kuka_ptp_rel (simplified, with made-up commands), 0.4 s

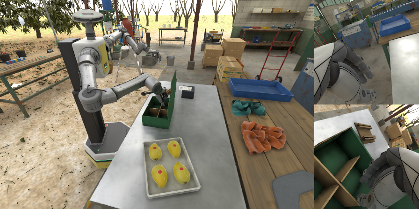R joints 17 72 -18 116 90 -56 -52, 576 -380 119, 34 -5 -94, 21 98 2, 20, tips 16 32 134, 25 69 135, 7 68 135, -11 43 71. L joints 67 92 -90 133 15 -41 109, 593 305 219, 27 -24 -93, -96 -8 -26, 20, tips 15 -32 135, 25 -69 135, 6 -69 135, -11 -43 71. Torso joints 720. Base. Camera 456 -1252 679, 7 83 -55, 100 -9 -1

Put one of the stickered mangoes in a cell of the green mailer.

R: PTP_REL {A1 -1.66, A2 0.81, A3 1.59, A4 0.48, A5 0.51, A6 1.36, A7 2.06}
R: GRIP(20.2)
L: PTP_REL {A1 -0.02, A2 0.05, A3 0.01, A4 0.07, A5 -0.06, A6 -0.02, A7 0.04}
L: GRIP(20.7)
